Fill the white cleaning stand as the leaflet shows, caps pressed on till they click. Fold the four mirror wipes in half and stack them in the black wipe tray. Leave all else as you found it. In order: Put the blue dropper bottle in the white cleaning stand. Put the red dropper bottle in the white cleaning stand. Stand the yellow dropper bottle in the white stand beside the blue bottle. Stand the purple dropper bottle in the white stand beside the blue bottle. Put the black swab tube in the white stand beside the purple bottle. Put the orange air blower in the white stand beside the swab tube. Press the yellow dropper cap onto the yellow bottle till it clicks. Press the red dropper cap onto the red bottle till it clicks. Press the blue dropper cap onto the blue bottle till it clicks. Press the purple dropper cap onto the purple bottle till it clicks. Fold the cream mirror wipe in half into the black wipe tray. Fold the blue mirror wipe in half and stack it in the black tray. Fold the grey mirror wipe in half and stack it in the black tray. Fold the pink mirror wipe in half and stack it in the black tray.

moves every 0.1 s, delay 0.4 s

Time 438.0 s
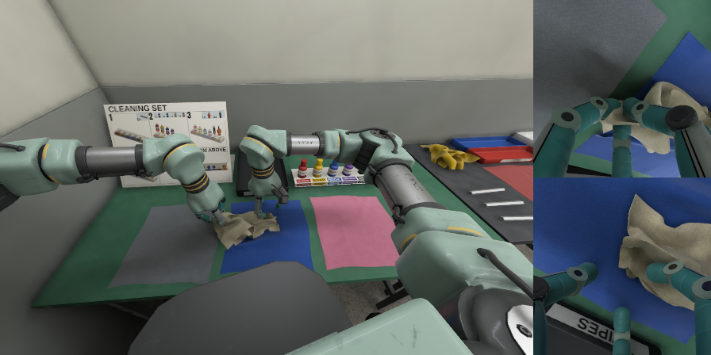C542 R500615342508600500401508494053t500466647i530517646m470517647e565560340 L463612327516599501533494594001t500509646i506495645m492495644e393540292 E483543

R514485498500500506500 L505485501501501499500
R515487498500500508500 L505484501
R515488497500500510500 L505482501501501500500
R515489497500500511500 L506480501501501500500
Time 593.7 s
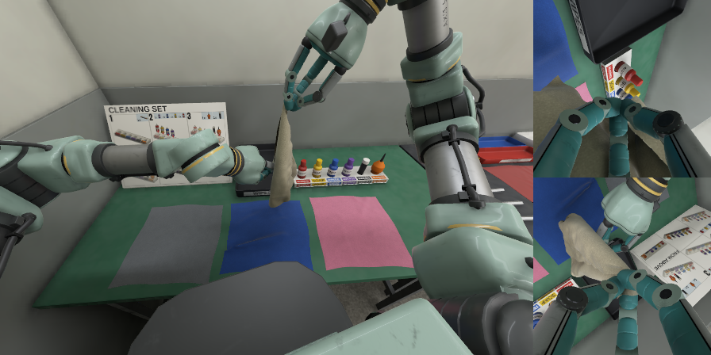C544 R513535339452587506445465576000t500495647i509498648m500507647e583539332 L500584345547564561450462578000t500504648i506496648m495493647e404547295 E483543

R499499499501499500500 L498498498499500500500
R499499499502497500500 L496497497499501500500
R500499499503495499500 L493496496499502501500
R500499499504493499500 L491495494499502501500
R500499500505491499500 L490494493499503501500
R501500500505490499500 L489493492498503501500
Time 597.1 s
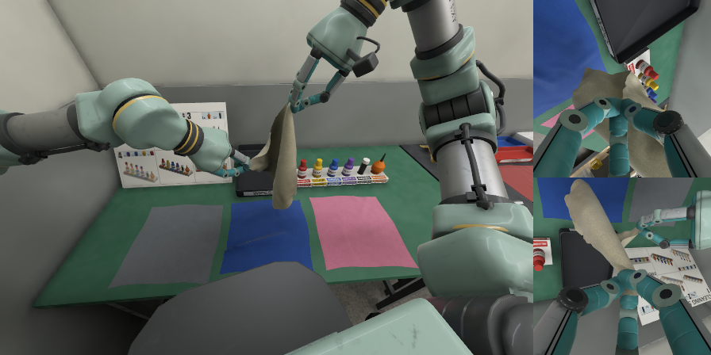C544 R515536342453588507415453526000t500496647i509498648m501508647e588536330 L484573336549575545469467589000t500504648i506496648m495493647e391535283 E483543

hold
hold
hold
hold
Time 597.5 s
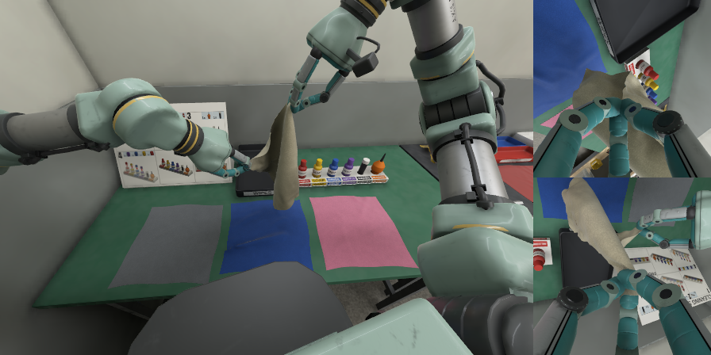C544 R515536342453588507415453526000t500496647i509498648m501508647e588536330 L484573336549575545469467589000t500504648i506496648m495493647e391535283 E483543

hold
hold
hold
hold
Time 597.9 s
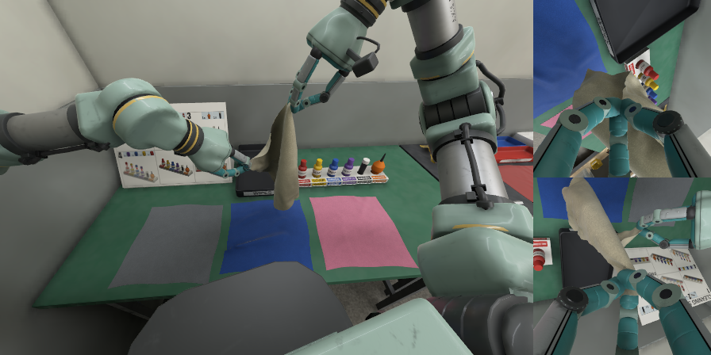C544 R515536342453588507415453526000t500496647i509497648m501508647e588536330 L484573336549575545469467589000t500504648i506496648m495493647e391535283 E483543

hold
hold
hold
hold
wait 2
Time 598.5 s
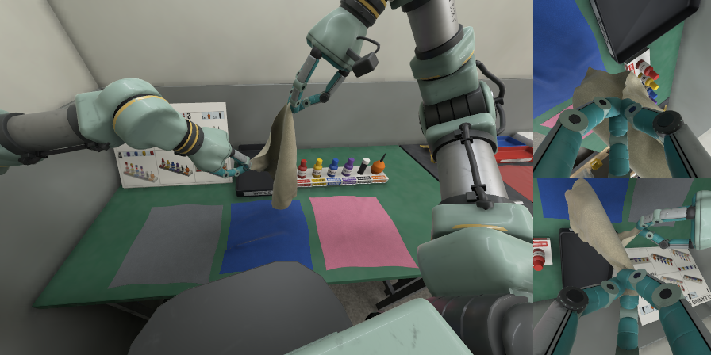C544 R515536342453588507415453526000t500496647i509497648m501508647e587536330 L484573336549575545469467589000t500504648i506496648m495493647e390535283 E483543

hold
hold
hold
hold
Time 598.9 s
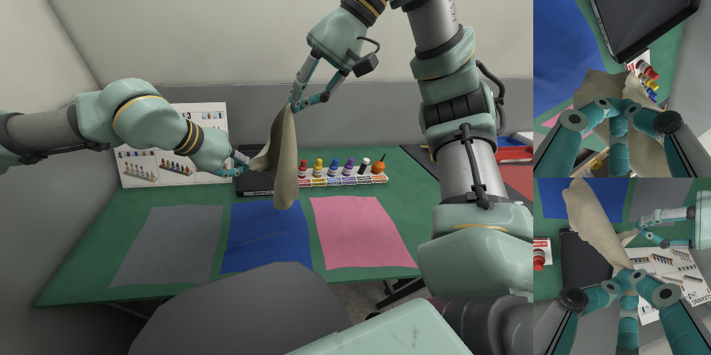C544 R515536342453588507415453526000t500496647i509497648m503508646e587536330 L484573336549575545469467589000t500504648i506496648m495493647e390535283 E483543

hold
hold
hold
hold
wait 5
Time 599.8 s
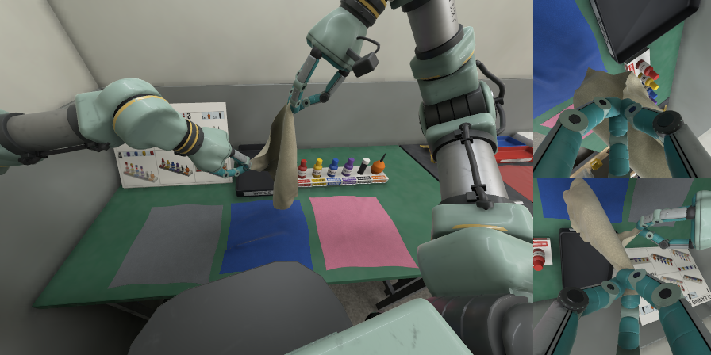C544 R515536342453588507415453526000t500497647i510497648m503508646e588536330 L484573336549575545469467589000t500504648i506496648m495493647e391535283 E483543

hold
hold
hold
hold
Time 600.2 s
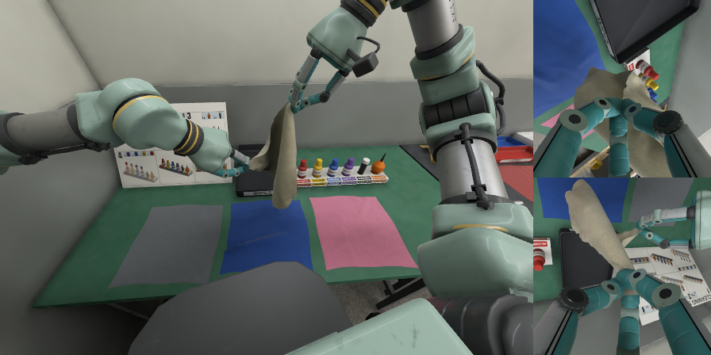C544 R515536342453588507415453526000t500497647i510497648m503508646e588536330 L484573336549575545469467589000t500504648i506496648m495493647e391535283 E483543

hold
hold
hold
hold
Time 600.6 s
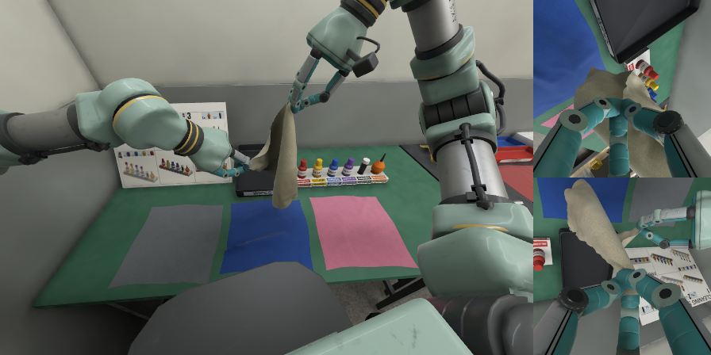C544 R515536342453588507415453526000t500497647i510497648m503508646e587536330 L484573336549575545469467589000t500504648i506496648m495493647e390535283 E483543

hold
hold
hold
hold
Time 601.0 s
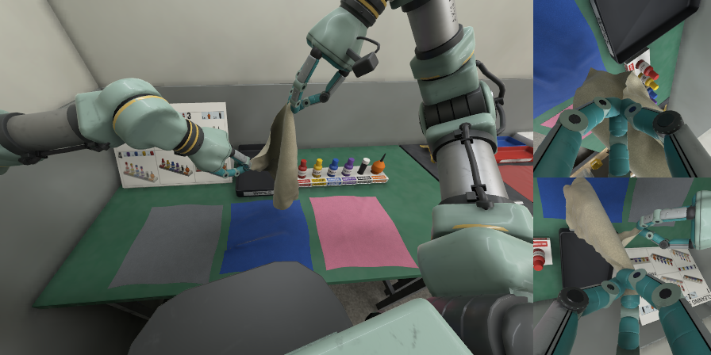C544 R515536342453588507415453526000t500497647i510497648m503508646e587536330 L484573336549575545469467589000t500504648i506496648m495493647e390535283 E483543

hold
R500500500501498500500 L498497498499500501500
R500501501502496499500 L496495497
R500502502503494499500 L494493497499501502500
R500502503504493498500 L492491496498501502500
R501503505506492498500 L490489496498502503500
R501503506507491497500 L490488496497502503500
R501504507507490497500 L490488496497502504500
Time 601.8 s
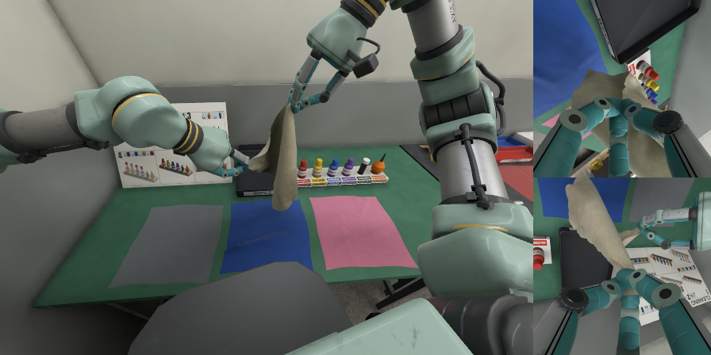C544 R515537342454588507414453523000t500497647i510497648m503508646e588536330 L483573336548576544469468589000t500504648i506496648m495493647e390534283 E483543

R501504507507490497500 L490488496497502504500
R501504507507490498500 L491488496497502504500
R501504507507490498500 L492487496497502504500
R502504507507490497500t500526481 L493487496497502503500
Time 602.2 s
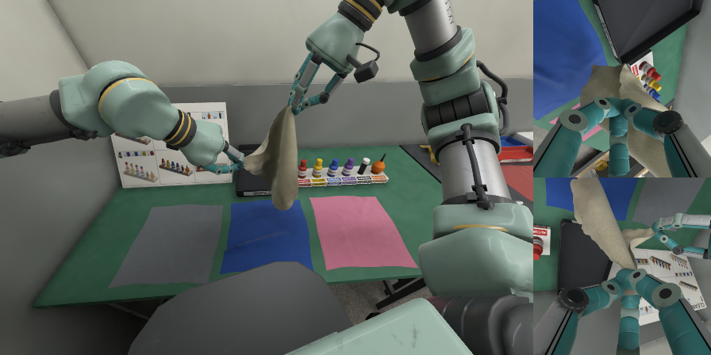C544 R515538345455589508411455510000t500497646i510497648m503508646e589536329 L480569335547579541472469591000t500504648i506496648m495493647e390530281 E483543

R502504507507490497500 L494487497497502503500
R502505507507490497500 L496487497497502504500
R501505507507489497500 L497487497497502504500
R501505507507490496500 L498488497497502504500
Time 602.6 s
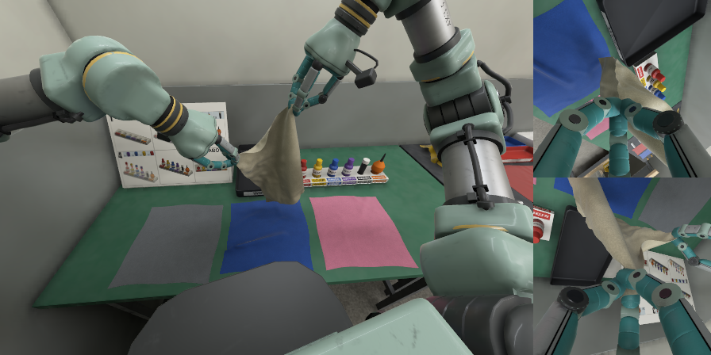C544 R516540348457590510410457496000t500497646i510496648m503508646e590536329 L477566334543582537476472593000t500504648i506496648m496493647e390526280 E483543

R501504507507490496500 L498487497498502503500
R501504507507491495500 L498487497498502503500
R501504507507491495500 L498487497498502503500
R501504508507491495500 L499488497497502504500
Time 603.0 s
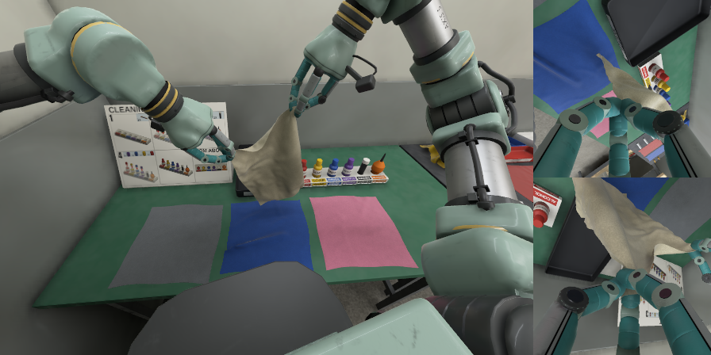C544 R517542351459590512410461480000t500497646i510496648m504508646e591536328 L476561333541585532479474594000t500504648i506496648m496493647e392522279 E483543

R501505508506490495500 L499488497497501504500
R502505508506490495500 L499487498498501504500
R502505508507491495500t500525482 L499487498498502503500
R502505508507491495500 L499487498498502503500
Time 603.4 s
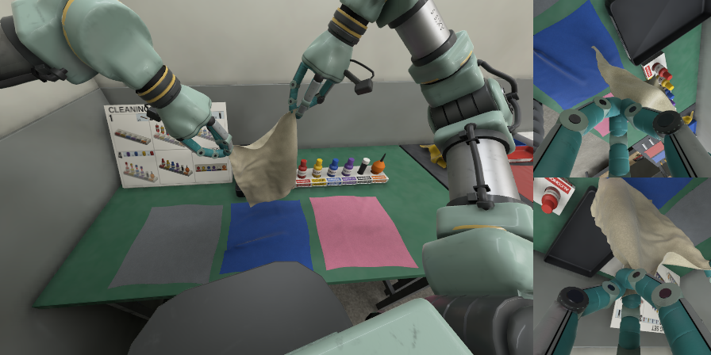C544 R517544354462591515411469467000t500497646i510496648m504508646e591535328 L475557333538588529482476596000t500504648i506496648m496493647e394518279 E483543

R501505508507491495500 L499487497497502503500
R501504507506491496500 L499488498498501503500
R501503506506493497500 L499490498498501503500
R501502504504494497500 L499492498
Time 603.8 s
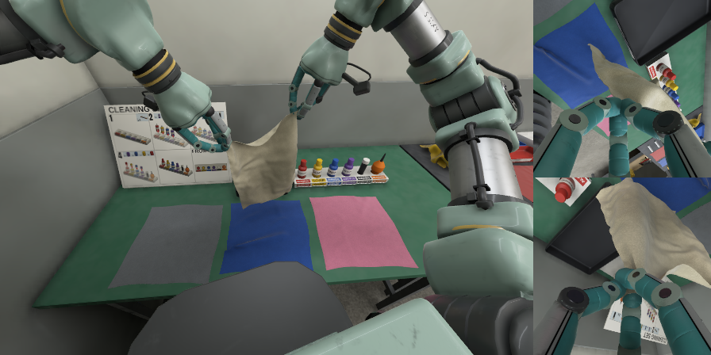C544 R518547358466592518414477455000t500498646i510496648m505509645e591534328 L475553332535590525485479597000t500504648i506496648m496493646e397514279 E483543

R500501503503496498500 L500494498499501502500
R500500501
hold
L499499499
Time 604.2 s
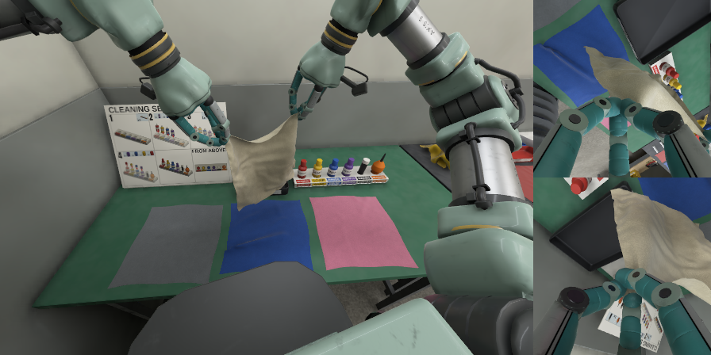C544 R519549361468592521418485445000t500498646i510496648m506509645e591534328 L474550332532592522488481597000t500504648i506496648m496493646e400511279 E483543

hold
hold
hold
hold
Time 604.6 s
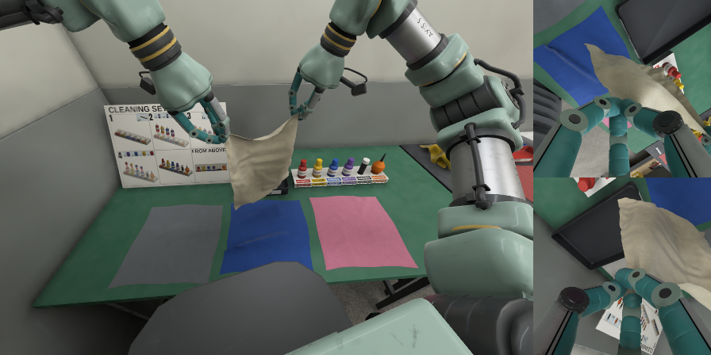C544 R519549362469592522420487442000t500498646i510496648m506509645e592534328 L474549332531593521489481598000t500504648i506497648m496493646e401510279 E483543

hold
hold
hold
hold
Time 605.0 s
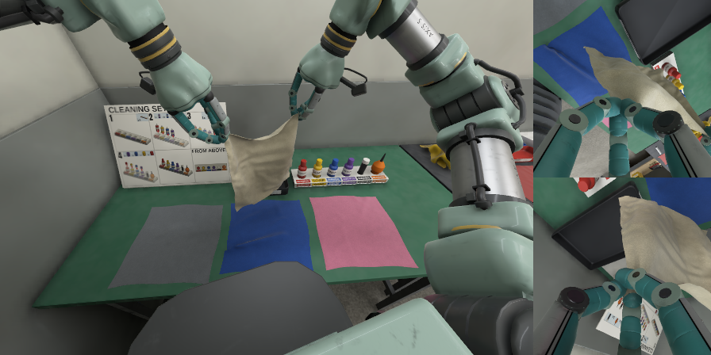C544 R519549362469592522420486442000t500498646i510496648m506509645e592534327 L474549332531593521489481598000t500504648i506497648m496493646e401510279 E483543

hold
hold
R498498501501498499500 L500498499500498500500
R498498505502497499500 L501498499499497499500
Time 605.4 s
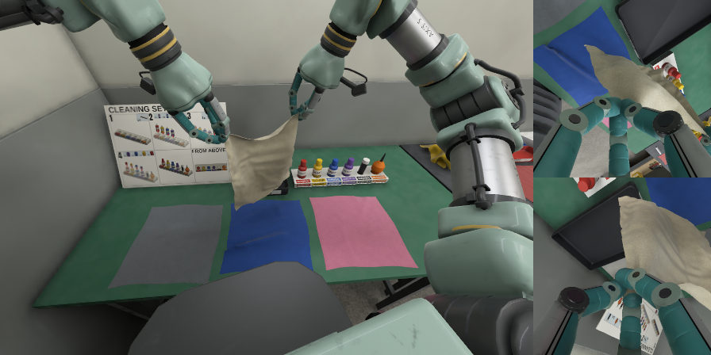C544 R519549362469592522420486442000t500498646i510496648m506509645e592534327 L474549332531593521489481598000t500504648i506497648m496493646e401510279 E483543

R497498510504495498500 L503498501499495499500
R496498513505494498500 L505498502498494499500
R495498516506492497500 L507498503498492499500
R495498518506492497500 L508497503497491498500
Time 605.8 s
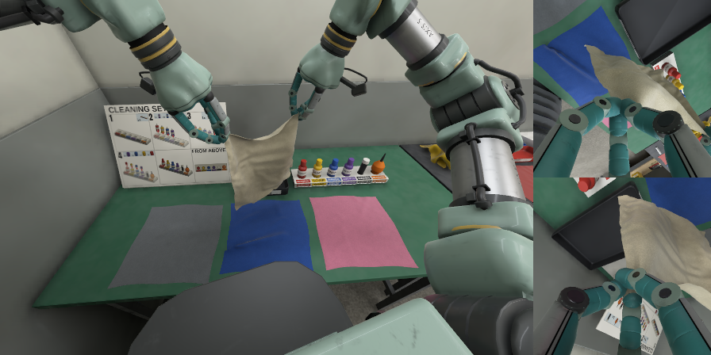C544 R519549362469592522420487441000t500498646i510496648m506509645e591534328 L475549332530593521488482597000t500504648i506497648m496493646e401510279 E483543

R495497519506491497500 L508497504497490498500
R495497519506491497500 L508497505497490498500
R495497519507491497500 L508498505497490498500
R494498519507491497500 L509498505498490498500
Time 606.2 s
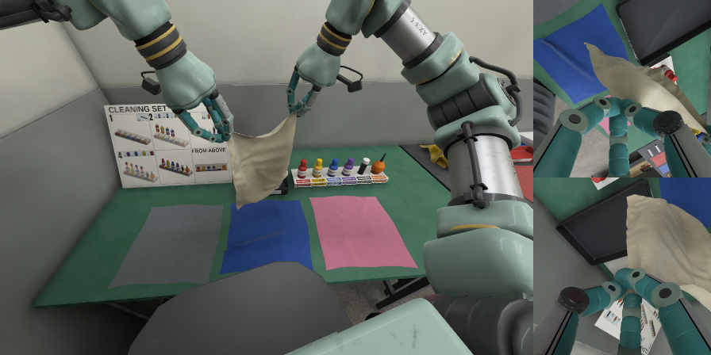C544 R518549367469592525425493435000t500498646i510496648m506509645e589533328 L477549333530593521480484597000t500504648i506497648m496493646e404509281 E483543

R494498518507491497500 L509498506498490498500
R495498518507491497500 L510498506498490499500
R495498518507491498500 L510498506497490499500
R495498518506491498500 L510498506497490498500
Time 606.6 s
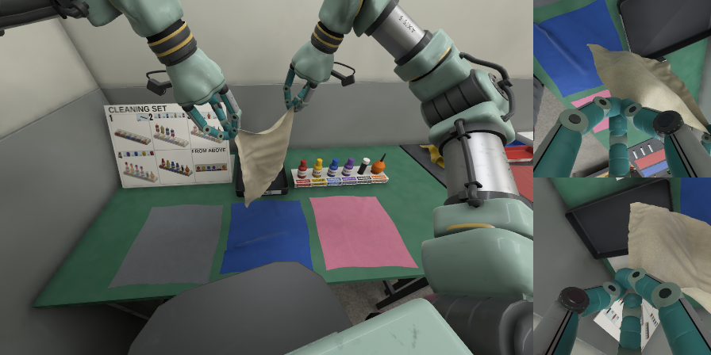C544 R516549375470591528432500426000t500498646i510496648m506509645e586532329 L480548335530593521467489594000t500504648i506497648m496493646e407509282 E483543

R495498518506491497500 L510498507497490498500
R495498517506491497500 L510498507497490498500
R495498517507491497500 L510498507497490498500
R495498517507491497500 L510498507498490498500
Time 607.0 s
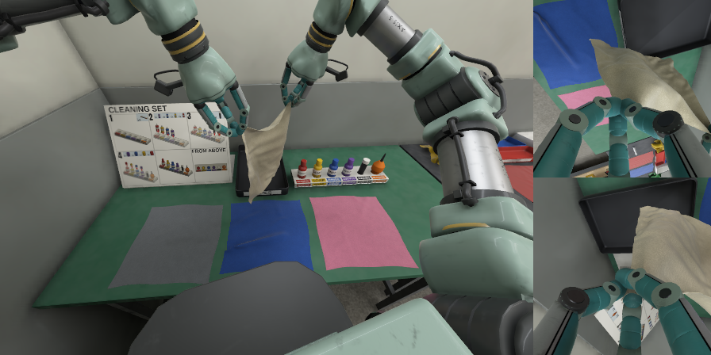C544 R514548382469589532441508420000t500498646i510496648m506509645e583531330 L483548338528593522456492589000t500504648i506497648m496493646e412508284 E483543

R496499517507492496500 L511499508498490498500
R495499517507492496500 L512499509498491498500
R494498517508492496500 L513499510498491498500
R494499518508492496500 L514499511498491498500
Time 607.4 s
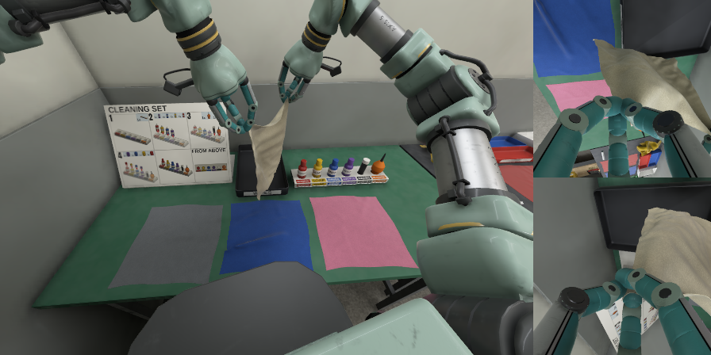C544 R513548389468588535451516414000t500498646i510496648m506509645e580531331 L487548341528594522445497584000t500504648i507497648m498493646e417508286 E483543

R495499518508492496500 L515500511498490498500
R495499517508492496500 L515499511498490498500
R495499517508493496500 L515499512498490497500
R495499516507493496500 L515499512498491497500
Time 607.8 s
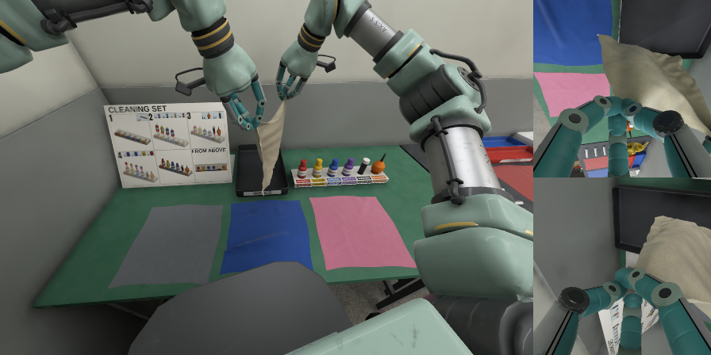C544 R511548396469586539461526412000t500499645i510495648m506509645e576531333 L492548345528593522436501577000t500504648i507497648m498493646e423508289 E483543

R495499516507493496500 L514500513498491498500
R495500516507492496500 L514499513498491498500m527522473
R496500515508492496500 L514499512498490498500
R496500514508492496500 L513500512498490497500
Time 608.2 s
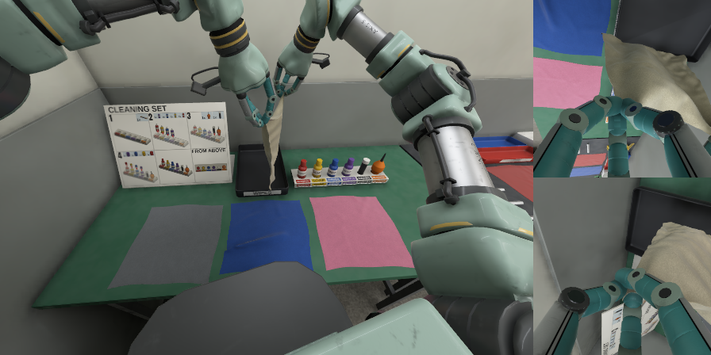C544 R509548403469584544471536411000t500499645i510495648m506509645e573531333 L497548350527593523427505568000t500504648i507497648m498493645e430508291 E483543

R496500513508493496500 L511500511499491498500
R496501512507493496500 L510501511499491498500
R497504512506494496500 L509503510499493498500
R498508511504496496500 L508507510499494498500
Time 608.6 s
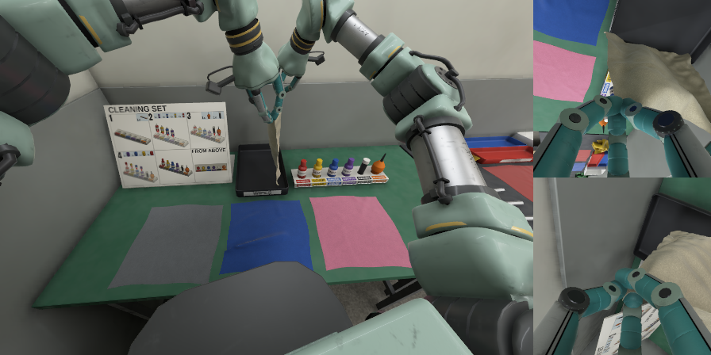C544 R508549409468582548482544412000t500499645i510495648m506509645e570531334 L502548355527593523420509559000t500505649i507498648m499493645e438509293 E483543

R498513510503497497500 L507513509500495499500
R497517509503497497500 L507518509500496499500
R498519508503497497500 L506520507500496499500
R498517506502497497500 L504518506500497499500
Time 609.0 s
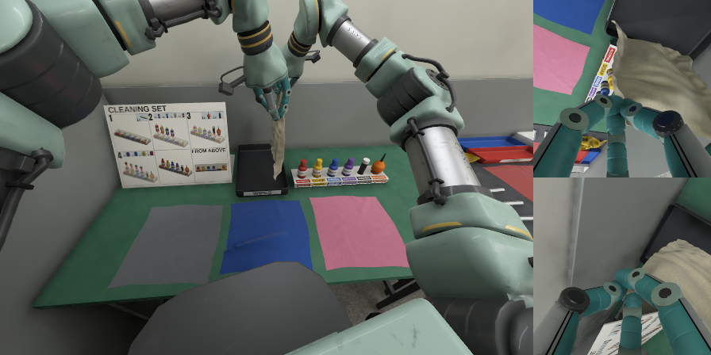C544 R509549415468579552491552415000t500499645i510495648m506509645e569532336 L508548361527593524415512551000t500504648i507498648m500493645e445510296 E483543

R499514504 L502514504501497499500
R499509502501499499500 L501510502
R499504500
L500501499
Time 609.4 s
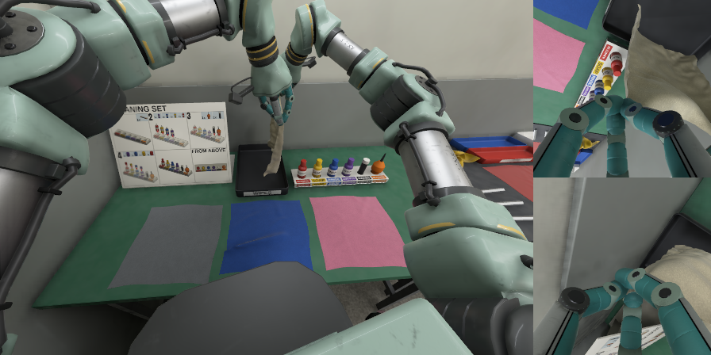C544 R508556419469579553496555416000t500499645i510495648m506509645e568536337 L510555365527593525412513546000t500504648i507498648m500493645e448515299 E483543

hold
hold
hold
hold
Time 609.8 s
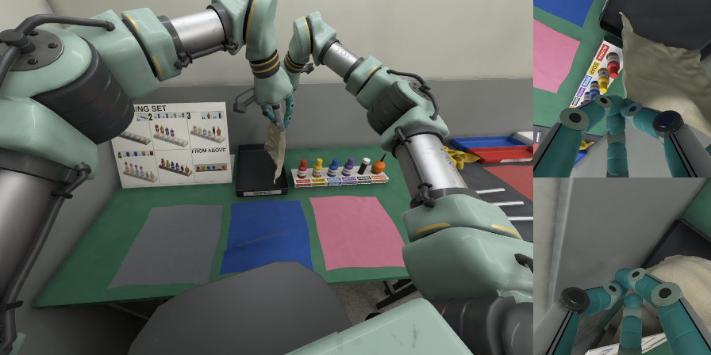C544 R508559420470579554498556417000t500499645i510495648m506509645e568537337 L511558366527593526412513545000t500504648i507498648m500493645e448516299 E483543

hold
hold
hold
hold
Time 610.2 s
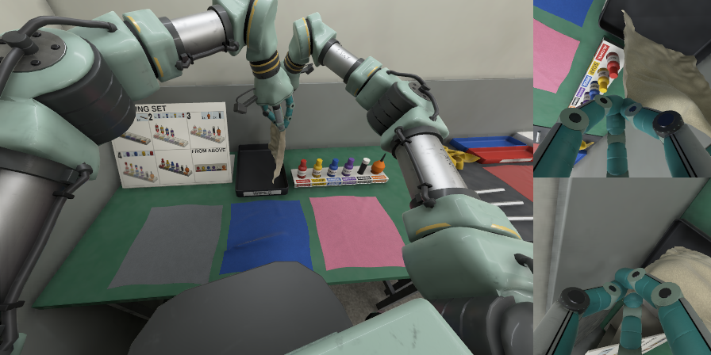C544 R508559420470579554498556417000t500499645i510495648m506509645e568537337 L511558366527593526412513545000t500504648i507498648m500493645e448516300 E483543

hold
hold
hold
hold
